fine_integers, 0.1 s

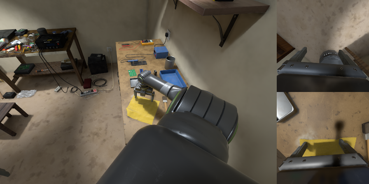R 414 -574 14, 2 -6 -100, -94 -34 0, 110. L 641 233 58, 0 0 -100, 0 -100 0, 110. Head -54 47. Camera 101 -66 719, 39 -55 -73, -81 -58 0
41438,-57351,1371,25383,-17895,790,10988,64058,23312,5789,-31401,-7,21,11000,-9489,8210

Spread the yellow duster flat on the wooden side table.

43628,-58828,1135,26530,-15903,1439,10987,64051,23322,5782,-31406,-11,14,11000,-9496,8199
